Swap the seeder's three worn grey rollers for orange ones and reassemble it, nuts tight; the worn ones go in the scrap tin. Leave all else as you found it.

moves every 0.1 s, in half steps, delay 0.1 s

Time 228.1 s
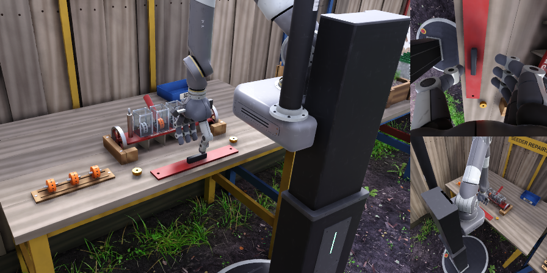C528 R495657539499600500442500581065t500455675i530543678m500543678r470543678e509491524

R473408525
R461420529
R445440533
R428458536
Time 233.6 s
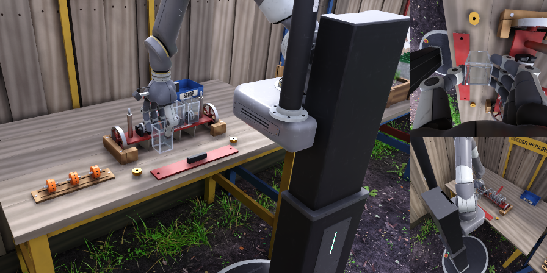C528 R467646533500600500442500581048t500464676i530533678m500534678r470534678e503491500

R500544500
R500532500
R500526500
R500514500
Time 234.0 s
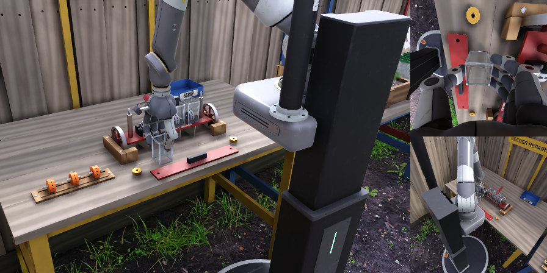C528 R467657533500600500442500581048t500464676i530533678m500534678r470534678e497498504

R500504500
hold
hold
Rt500509498i500496499m500495499r500496499
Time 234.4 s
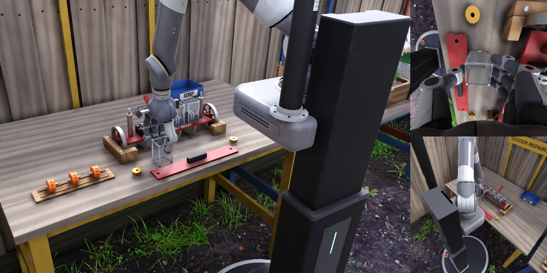C528 R467659533500600500442500581048t500464676i530533678m500534678r470534678e496499505

Rt500503500i500499500m500498500r500499500
Rt500499500i500501500m500501500r500501500
Rt500498500i500502500m500502500r500502500
Rt500497500i500503500m500503500r500503500
R500500500t500497500i500503500m500503500r500504500
Rt500497500i500503500m500503500r500503500
Ri500503500
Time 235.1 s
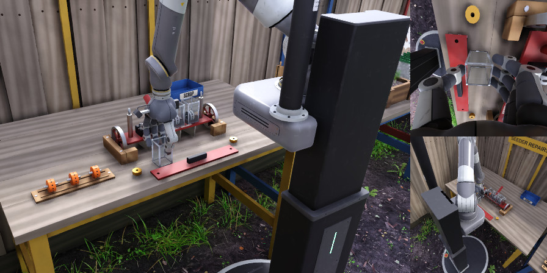C528 R467659533500600500442500581055t500460676i530537678m500538678r470538678e496499505

hold
hold
R501496502
R501476502
R500454500r500501500
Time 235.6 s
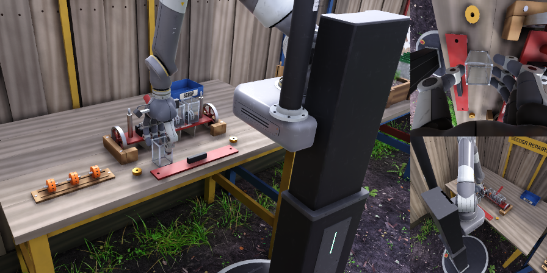C528 R467658533500600500442500581058t500459676i530539678m500539678r470539678e496499505

R501432497
R498418501
R493420511
R486432524
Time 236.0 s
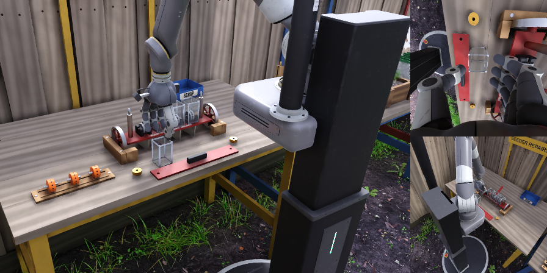C528 R467642533499600500442500581058t500459676i530539678m500539678r470539678e504490500

R473452541
R458470556
R448486571e471526521
R442496581e461536529
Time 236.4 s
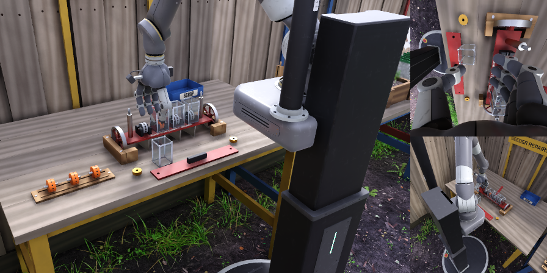C528 R460633543500600500442500581058t500459676i530539678m500539678r470539678e508487500

R446506574
R455514562
R467528544
R479542528
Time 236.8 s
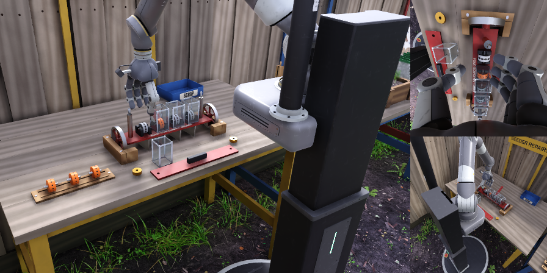C528 R449635558500600500442501581058t500459676i530539678m500539678r470539678e499496507

R489556513
R498564504
R502558499
R502548499
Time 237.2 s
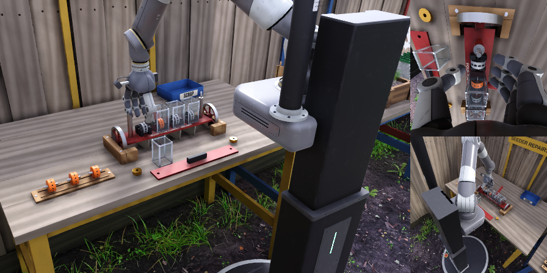C528 R447647561500600500442501581058t500459676i530539678m500539678r470539678e493504512

R500540500
R501534502
R500520500
hold
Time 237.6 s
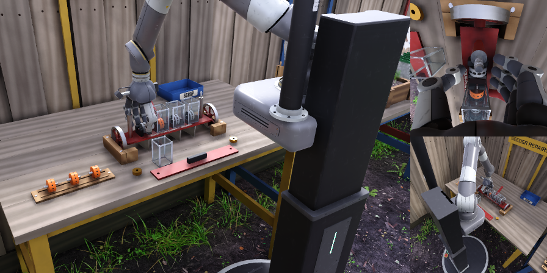C528 R447656561500600500442500581058t500459676i530539678m500539678r470539678e489510515

hold
hold
Rt500511500i500493500m500490500r500493500
Rm500491500
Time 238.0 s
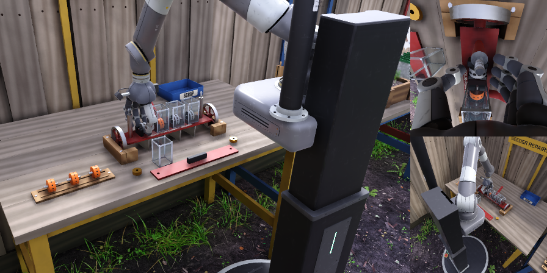C528 R447656561500600500442500581057t500459676i530539678m500539678r470539678e489510515

Rt500509500m500491500
Rm500492500
Rt500502500
Rt500503500
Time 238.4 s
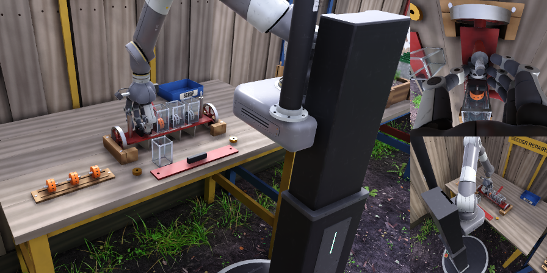C528 R447656561500600500442500581037t500468676i530533678m500528679r470533678e489510515

Rt500504500m500494499
Rt500505500m500492498
Rm500489497
Rt500506498m500488496
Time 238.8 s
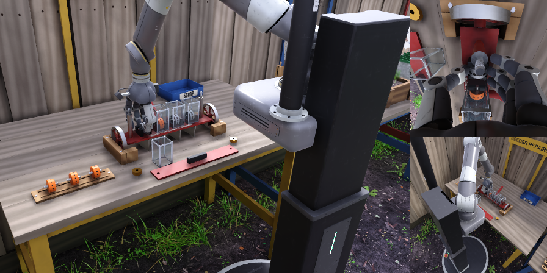C528 R447656561500600500442500581035t500469677i530533678m500527679r470533678e489510515

Rm500487496
Rt500507497
R500496500
R502476499
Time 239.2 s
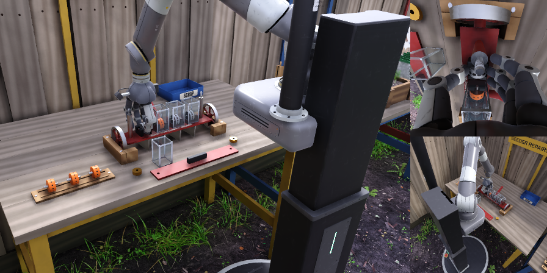C528 R447656561500600500442500581034t500469676i530533678m500526678r470533678e489510515

R502452499
R502428499e526458476
R501412502e533452472
R498404501e537450477
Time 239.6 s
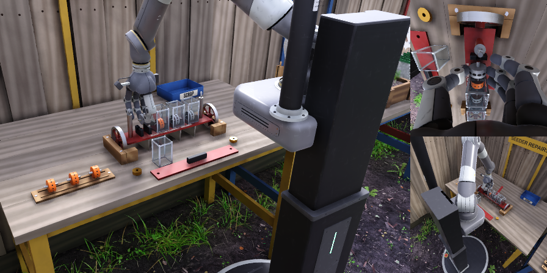C528 R447644561499600500442500581034t500469676i530533678m500526678r470533678e493504512

R502408503e538454481
R504426516498506501500e532466491
R507446528499512503500
R509468548498520504500
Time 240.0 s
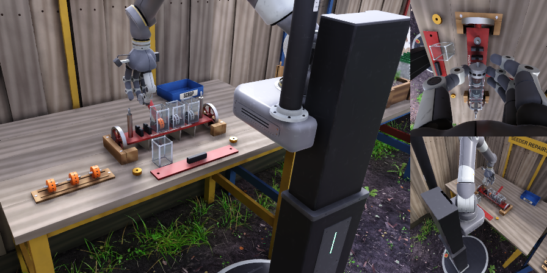C528 R448626563498600500444499583034t500469676i530533678m500526678r470533678e501494508

R513486564497526506500
R517498578498530508500
R518500584499534510500
R517502587499536510500
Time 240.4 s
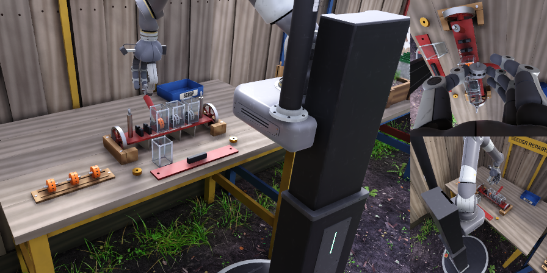C528 R451623578493600499462498593034t500469676i530533678m500526678r470533678e503494514

R517502587500536512500
R518504589500534512500
R519504590501534511500
R520508592501536511500
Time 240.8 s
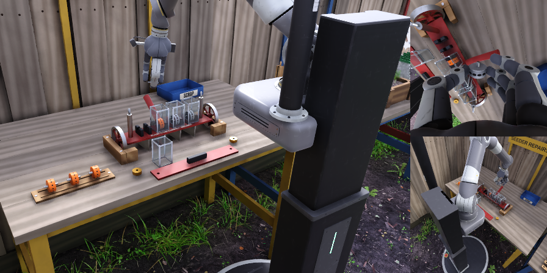C528 R454624597485599501489497599034t500469676i530533678m500526678r470533678e503497525

R518510593504536511500
R520516597504536511500
R521518598504536511500e492536546
R520524601506534510500
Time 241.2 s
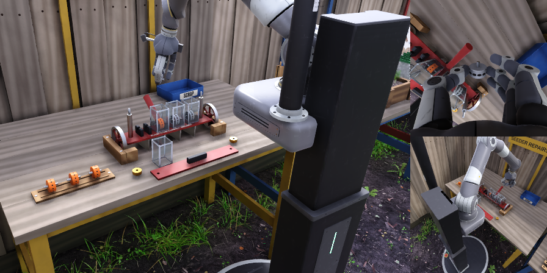C528 R459627618479597508516496599034t500469676i530533678m500526678r470533678e503503535

R518528600507532508500
R520532601507532508500
R519534599507530508500
R518536598507528508500
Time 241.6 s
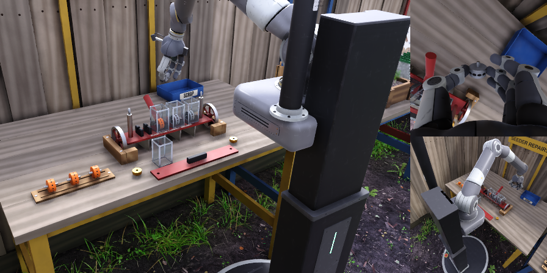C528 R463633641476596517541494591034t500469676i530533678m500526678r470533678e501513546

R517538596507528508500
R518540598508526507500
R517540599508526507500
R517540599507528505500
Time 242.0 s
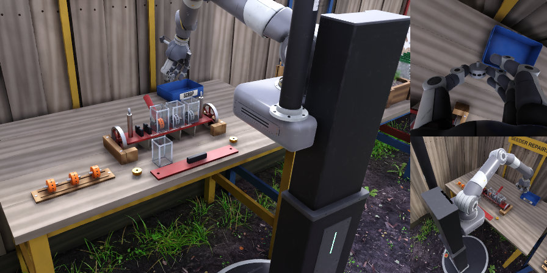C528 R467641662476594525559493581034t500469676i530533678m500526678r470533678e502528558

R516540594507526505500
R514536586509524504500
R513530575509522504500
R507524558507516505500
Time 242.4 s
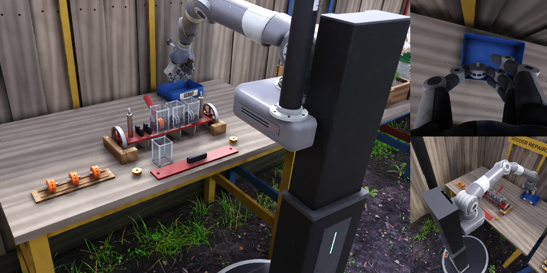C528 R471650682480592534573492567034t500469676i530533678m500526678r470533678e506547569

R505516541506510503500
R503508521503506501500
hold
R497498499503500501500
